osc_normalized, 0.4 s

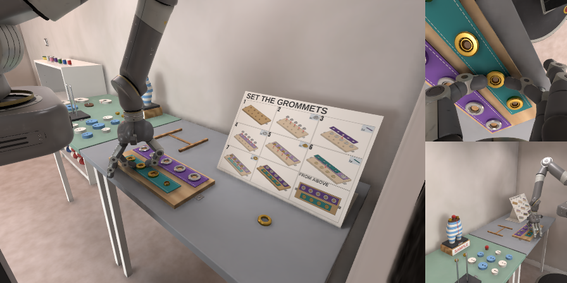R 358 132 25, 0 -1 -100, -87 50 0, 27, tips 0 -27 158, 30 95 176, 0 24 160, -30 95 176. Camera 108 -553 435, 59 70 -41, 77 -64 1

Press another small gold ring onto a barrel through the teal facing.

[0.001, -0.001, 0.020, 0.000, 0.000, 0.000, 0.62, 0.000, -0.128, 0.056, 0.000, 0.000, 0.000, 0.000, 0.188, 0.102, 0.000, 0.000, 0.000]
